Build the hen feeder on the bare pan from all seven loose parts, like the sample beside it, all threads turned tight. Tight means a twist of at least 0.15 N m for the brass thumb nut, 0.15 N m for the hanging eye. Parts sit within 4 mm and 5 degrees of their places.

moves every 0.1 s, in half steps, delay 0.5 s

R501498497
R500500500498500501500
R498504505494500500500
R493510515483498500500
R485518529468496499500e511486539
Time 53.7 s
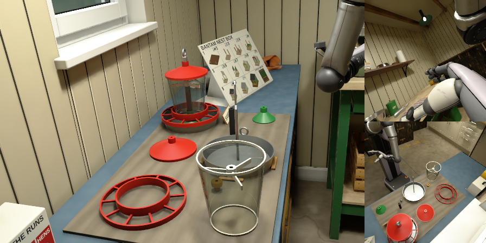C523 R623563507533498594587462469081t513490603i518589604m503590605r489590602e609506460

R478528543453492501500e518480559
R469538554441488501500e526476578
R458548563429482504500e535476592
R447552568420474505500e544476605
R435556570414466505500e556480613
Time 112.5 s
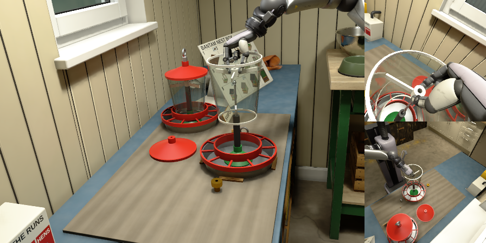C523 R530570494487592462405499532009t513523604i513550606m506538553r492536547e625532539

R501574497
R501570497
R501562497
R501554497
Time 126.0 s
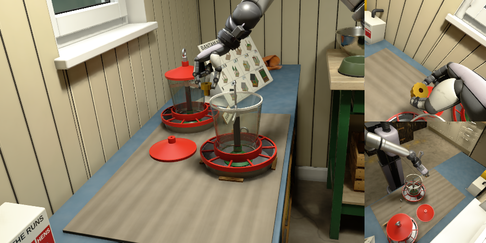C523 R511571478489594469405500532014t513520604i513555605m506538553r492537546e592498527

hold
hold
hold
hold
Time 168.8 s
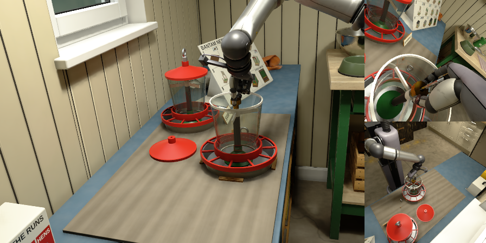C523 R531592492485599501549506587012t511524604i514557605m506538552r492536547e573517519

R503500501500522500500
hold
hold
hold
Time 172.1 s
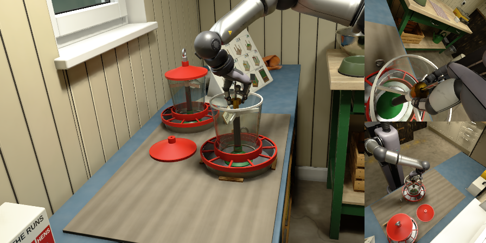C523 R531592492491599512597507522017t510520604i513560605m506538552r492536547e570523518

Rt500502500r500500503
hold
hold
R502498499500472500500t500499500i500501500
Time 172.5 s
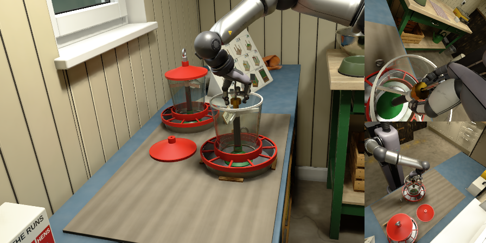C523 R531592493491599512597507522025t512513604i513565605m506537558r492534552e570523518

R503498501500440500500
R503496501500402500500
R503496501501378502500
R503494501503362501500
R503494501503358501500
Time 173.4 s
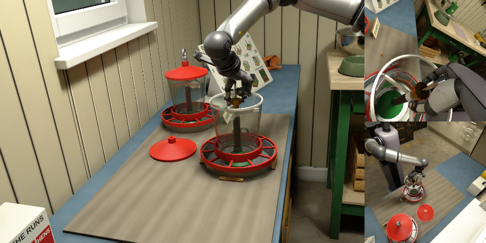C523 R531592493486599506579507561024t512514604i512564605m506537562r492534555e571520518

R500498500503372501500
R499498498503392501500
R501498497503428501500
hold
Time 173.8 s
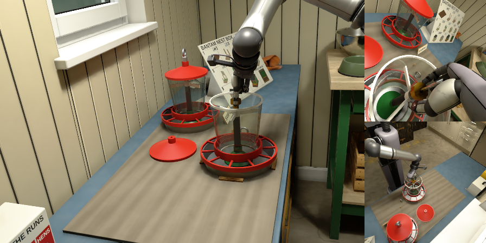C523 R531591493485599494510507599024t512514604i512564605m506537562r492534555e577514524

hold
hold
R499498498
hold
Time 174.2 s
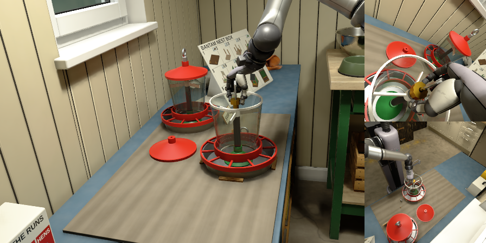C523 R531592493493599486440507580024t512514604i512564605m506537562r492534555e587513536

hold
Rt500505500i500496500
R499500498
Ri500496500
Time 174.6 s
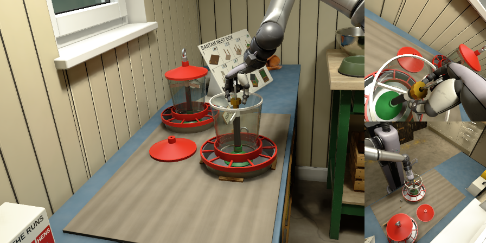C523 R531591493495599486428507569024t512514604i512564605m506537562r492534555e590513539

R501500497500502500500t500504500i500496500
R501500497500512500500t500503500i500496500
R501500497500522500500t500504500i500496500
R501502497500532500500t501506499i501493499
R501502497500534500500t503523493i504477492m500500498r500500498
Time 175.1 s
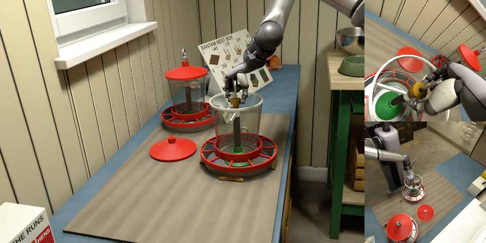C523 R531591493495599486428507569019t512517604i512561605m506537562r492534555e590513539

R501502497500526500500t505538482i507464481m500500497
Rt506541477i507461476r500500497
Rt506542477i507460476m500500497
Rm500500497r500500498
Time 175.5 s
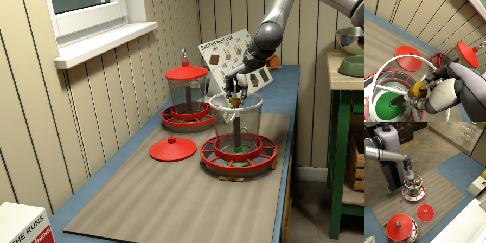C523 R531591493494599486433507574016t512519604i512559605m506537562r492534555e589513538

Ri508460475r500500498
Rm500500497r500500498
R500500500500510500500
R502500499500526500500t507541477m500500498r500500498
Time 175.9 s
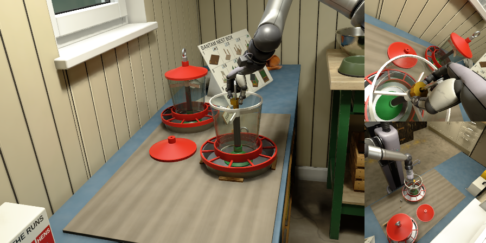C523 R531592493492599487444507583011t512523604i513556605m506537559r492534553e586513535

R502502499500542500500m500500498r500500498
R502502499499550498500
R503502501499546498500
R503500501500530500500t511540477m500501499r500501499
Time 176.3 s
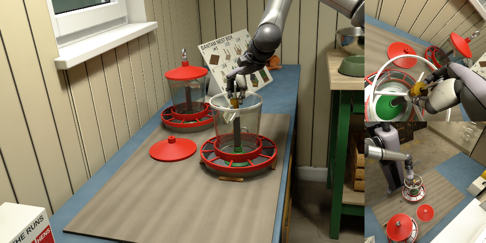C523 R531592493492599487444506583011t512523604i513556605m506537556r492534551e586512535

hold
hold
hold
Rt513541477i508461476r499501499
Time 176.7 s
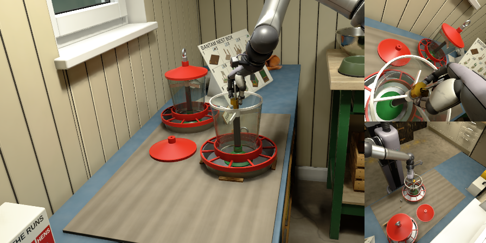C523 R530592493490599489463507593011t509523604i513556605m506537554r492534549e583512532

R503502501500504500500
R503502501500518500500
R503502501499536498500
R503502501499548498500e480514481
R503502501499552498500
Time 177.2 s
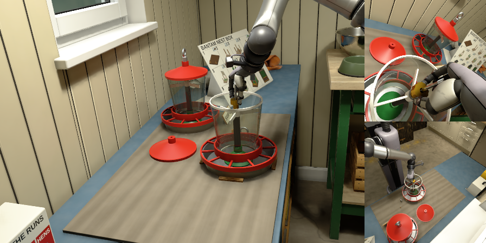C523 R530592493488599490472506596011t508523603i514556605m506538553r492535548e582513529

R503502501500538500500
R503502501500522500500
hold
R503500501500504500500t511541476i508461477
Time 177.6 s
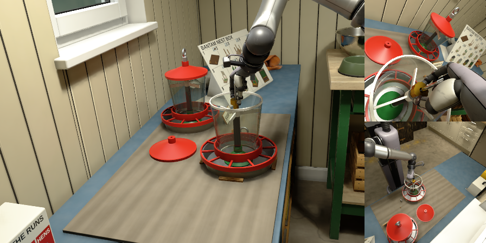C523 R531592493488599491483507598012t510523604i513556605m506538553r491536547e581513528

hold
hold
R503502501500512500500
R503502501500524500500
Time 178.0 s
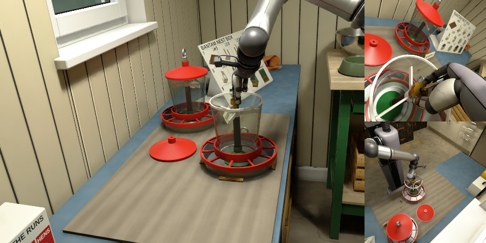C523 R531592493486599494502507600012t511523604i513556605m506538553r491536547e578515526

R503502501500534500500
R502502499500536500500
R501502502499526498500
Rt512541476i508461477
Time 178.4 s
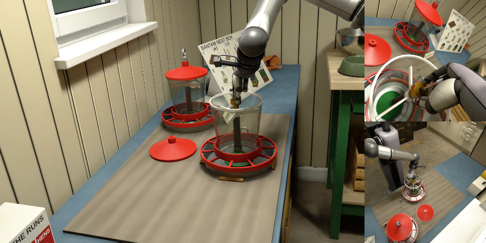C523 R531592493486599494503507600012t511523604i513556605m506538553r491536547e578515525

hold
R503502501500504500500
hold
hold
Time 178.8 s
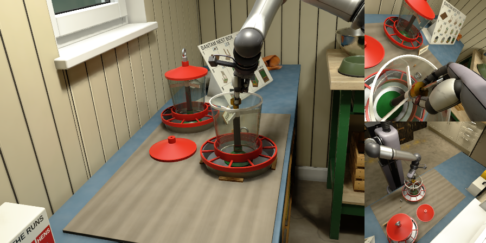C523 R531592493485599496520507598012t511523604i514556605m506538553r491536547e576515524

hold
R501502502500512500500
R501502502500524500500
R501502502500534500500
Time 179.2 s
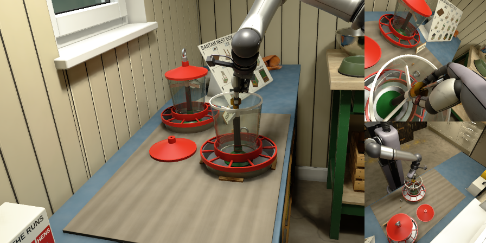C523 R531592493485599497523507597012t511523604i513556605m506538553r491536547e576516523

R501502502500536500500t512542475
R501502502500526500500
R501502502500516500500
hold
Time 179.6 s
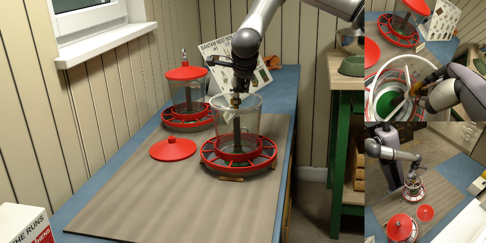C523 R531592493485599497526507596012t512523604i513556605m506538553r491536547e576516523

hold
hold
Rt507524491i503478492
Rt499500500i500499500
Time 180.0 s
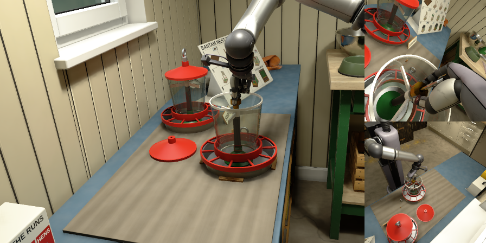C523 R531592493485599500542506591012t512523604i513556605m506538553r491536547e574517521

Rt500499500i500502500
Rt501498500i501503500
R502500499t501498499i500504500
Rt501493499i500507500m500499502r500499502
Rt502494500i500505500m500499505r500499504
Rt501496501i499502501m500498506r501498506
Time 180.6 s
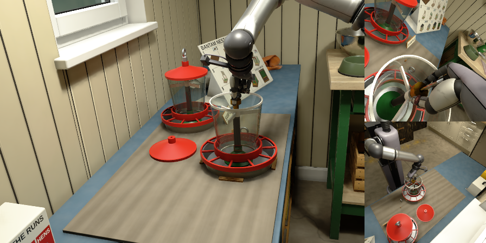C523 R531592493485599501543506590013t511521604i513556605m506538553r491536547e574517521

Rt501500501i500500501m500499506r501499505
Rm500500505r500499504
Rr500500503
Rt500501500
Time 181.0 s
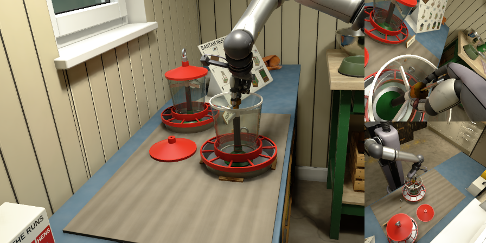C523 R531592493485599500544506590019t511517604i513561605m506538553r491536547e574517521

hold
hold
R502498499500492500500t500493500i500508500
R502498499500482500500t500490500i500510500
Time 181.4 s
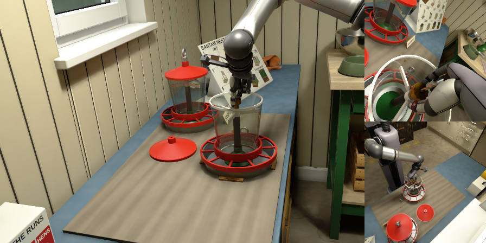C523 R531592493485599500544506590023t513514604i513563606m506536560r492534553e574517521

R500498500500460500500t500491500
R500496500500438500500
R500494500500412500500
R503486501500400500500
R506460503502414499500
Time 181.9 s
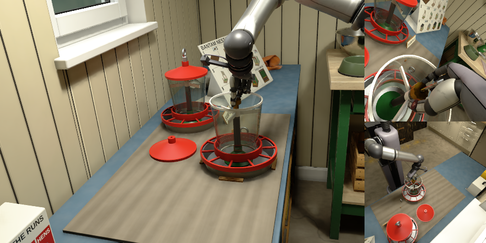C523 R531592493485599500542506591027t513512605i513566606m506537562r492534555e574517521

R508430507501442502500
R501406511500466504500
R488400519498478508500
R451414539496478514500
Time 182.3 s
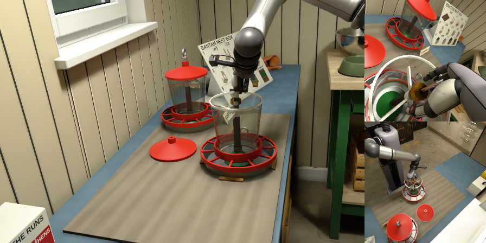C523 R531592493486599494507507599037t513505605i513573606m506537562r492534555e577515524

R415442560494476517500
R389490577493474520500e512540546
R384536580491472521500
R391576576492472523500
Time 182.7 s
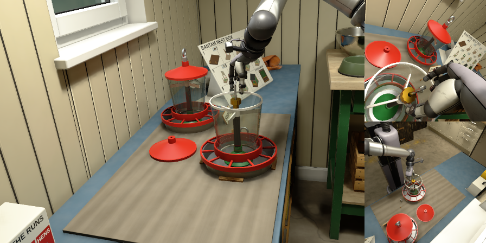C523 R531581495487599489473507596037t513505605i513573606m506537562r492534555e586509531

R402598567492472523500
R416612559492474523500
R424620552493474520500
R431624548493476520500
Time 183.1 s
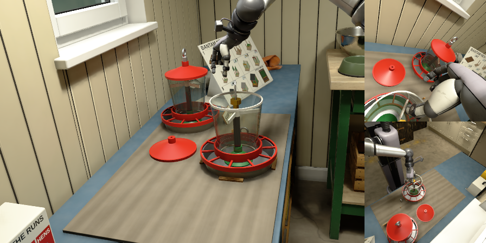C523 R518573504480597483460508591037t513505605i513573606m506537562r492534555e592509537

R434626546493476520500
R437622543492476518500
R440616541492476518500
R450596533495480515500
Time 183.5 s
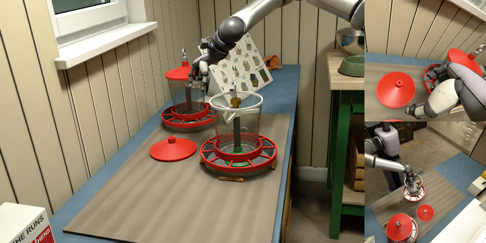C523 R502588515472593475445506584037t513505605i513573606m506537562r492534555e589520543

R463576523495486512500
R479546512
Re497528499
hold
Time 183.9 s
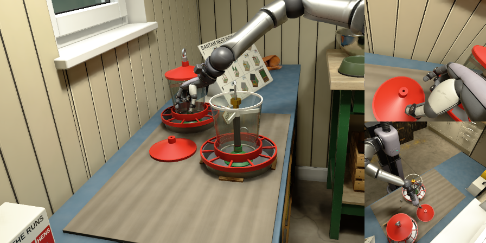C523 R490608523467588467434503575037t513505605i513573606m506537562r492534555e585534544

hold
hold
hold
R495510491t500505500i500497500
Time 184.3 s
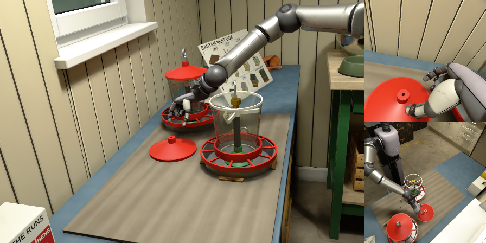C523 R484619527464585462428501570037t513505605i513573606m506537562r492534555e581544542

R489522485
R485532481t500505500
R485534481t500504500i500497500
R486536480t500504500i500497500
R487534482t500504500i500496500
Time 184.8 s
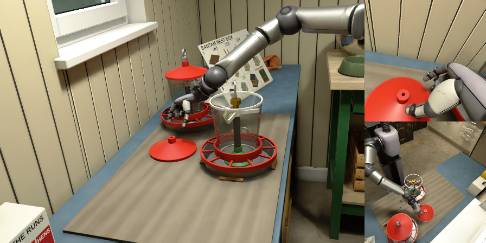C523 R484620527464585462428500570037t513505605i513573606m506537562r492534555e582546542

R486534480t500504500i500495500
R486530483t500504500
R490522487t500504500i500495500
Rt500504500i500494500
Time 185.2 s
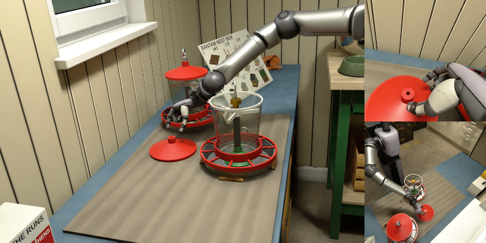C523 R482624525464585462428501569031t513510605i513570606m506537562r492534555e579549539

Rt500504500i500494500
Rt500504500i500493500
Rt500504500i500493500
R501498497t500504500i500493500
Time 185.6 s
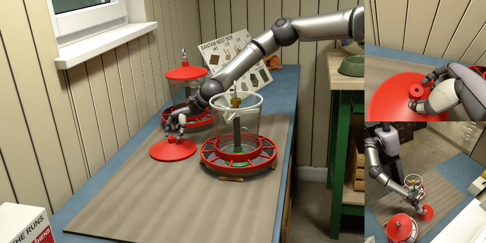C523 R480630523464585462428500570024t513515605i513565606m506537562r492534555e576554535

Rt499505500i500493500
R501484497t500504499i501494498
R502460496500498500500t501512497i502487495m500500498r500500498
R506426494501496502500t502520493i503480491m500500497
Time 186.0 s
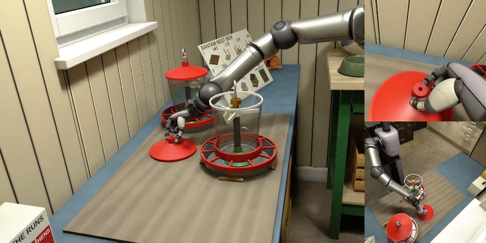C523 R479632522464585462428500570016t513519605i513558606m506537562r492534555e575555534

R516390491501492502500t502523492i503479491r500500497
R524364486500488500500t502523492m500500497e534404540
R530346483500486500500r500500498e542394538
R533340481500482500500t502522493m500500497r500500498e547398533
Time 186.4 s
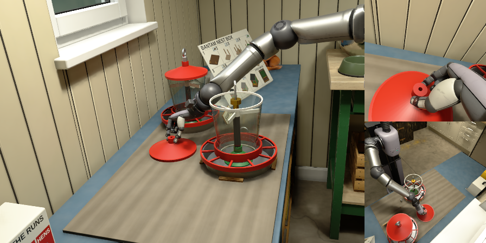C523 R479631522464585462428500570012t513521605i513554606m506537562r492534555e575555534

R533338481500482500500r500500498e552400526
R537338479500482500500e554410522
R541338475500482500500m500500498r500500498e557420520
R551344469500480500500
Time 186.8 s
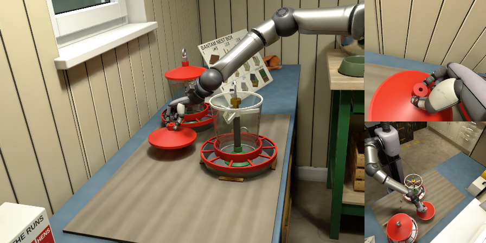C523 R480617521464585461426500567010t513522604i513552605m506537559r492534553e578544539

R566354462502480499500
R585372452502480499500m500500498r500501498
R604396441502480499500
R622430431500480500500
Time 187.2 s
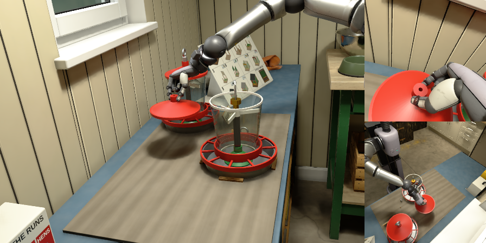C523 R485591519468585458420500560010t513522604i513552605m506537556r492534550e586528544

R634470424499480498500
R637502422499482498500t503522493m500501499r500501499
R634524424499482498500
R610538438500486500500
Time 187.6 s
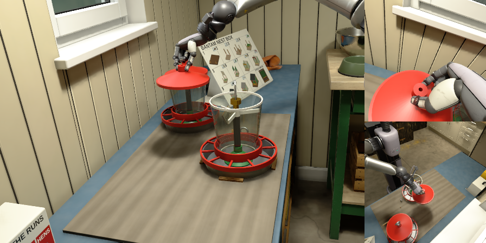C523 R495567513473585455414500551010t513522604i513552605m506537554r492534549e597517547

R570550458
R536548478
R512534489499498498500
hold
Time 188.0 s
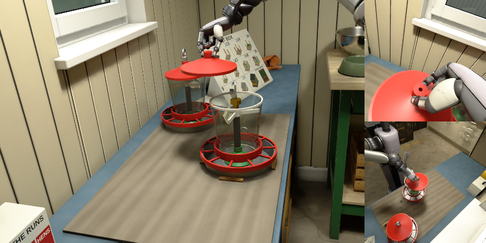C523 R516559502478585452409500541011t513522604i513552605m506537553r492535547e611514552

R501504497
hold
hold
hold
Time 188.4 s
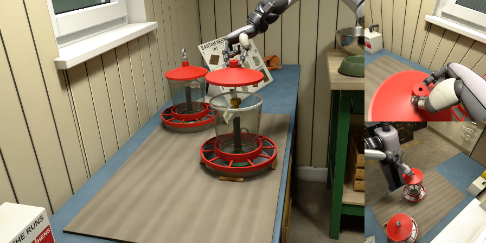C523 R530566494481585451407500536011t513522605i513552605m506538552r492536547e617516555

hold
R499498498
R497498499
hold
R499500498
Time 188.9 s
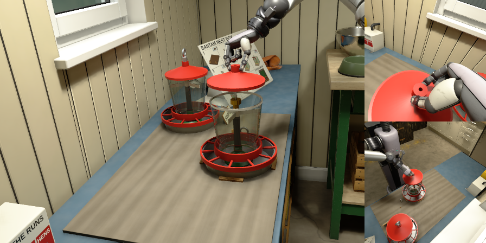C523 R530568494482585451406500535011t513522605i513552605m506538552r492536547e617517555

hold
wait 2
R499508498501500497500
R498518497502500496500
R498528497502500495500
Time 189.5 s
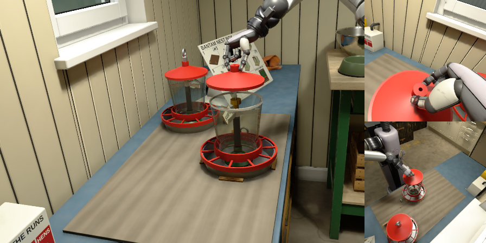C523 R530568494482585451407500535011t513522605i513552605m506538552r492536547e617517555

R498530497502500496500
R499530498
R501530497
R501532497
R501534497
R501536497
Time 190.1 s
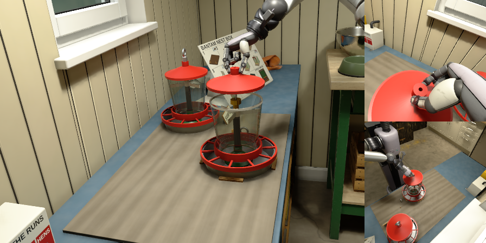C523 R530570494483586451407502535011t513522605i513552605m506538552r492536547e616517555

R501534497
R501524497
hold
hold
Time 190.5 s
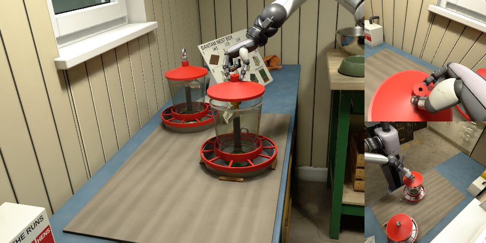C523 R530575494484586452407502535011t513522605i513552605m506538552r492536547e614518555

hold
hold
hold
hold
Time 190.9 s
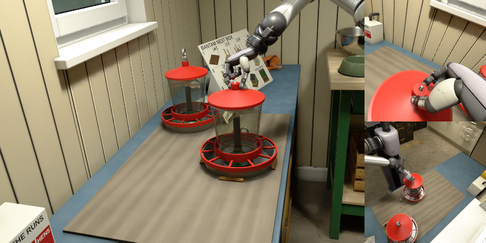C523 R530581494484586452407502535011t513522605i513552605m506538552r492536547e612520556

hold
hold
hold
hold
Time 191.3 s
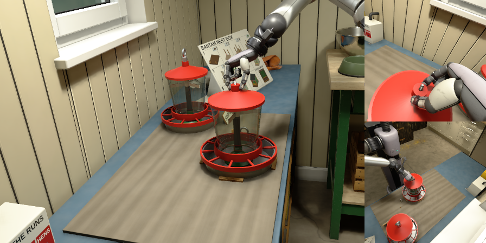C523 R530582494484586452407502535011t513522605i513552605m506538552r492536547e612521556

hold
Rt502521493i503482493
Rt501510498i501492498
R499498498t500499500i500501500
